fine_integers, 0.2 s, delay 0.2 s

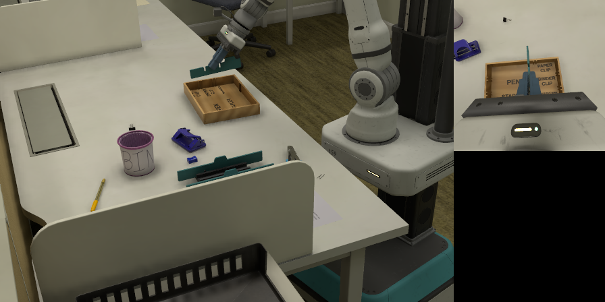R 297 -449 127, 59 -23 -77, -35 -94 2, 3. Base. Camera 1335 1058 870, -50 -70 -50, -80 60 -5
29716,-44940,12672,27953,-4887,9936,284,0,0,0

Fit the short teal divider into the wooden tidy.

28440,-46912,8520,28107,-4838,10040,0,-19,-1,1
